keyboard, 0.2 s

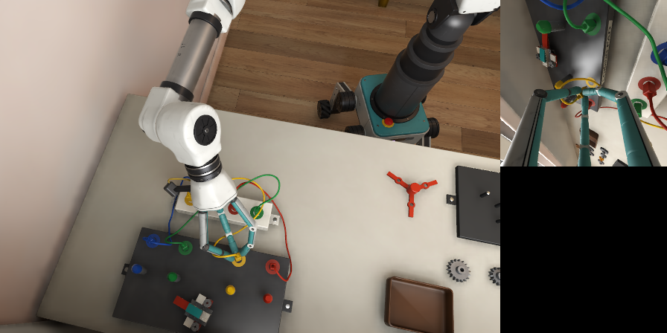R -37 693 94, 21 81 -55, 66 30 69, 5, tips 0 -11 199, 3 2 197, -8 8 199. Base. Camera 1556, -1 93 38, 100 1 0

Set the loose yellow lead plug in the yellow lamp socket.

> a1 f4 k1 l1 x5
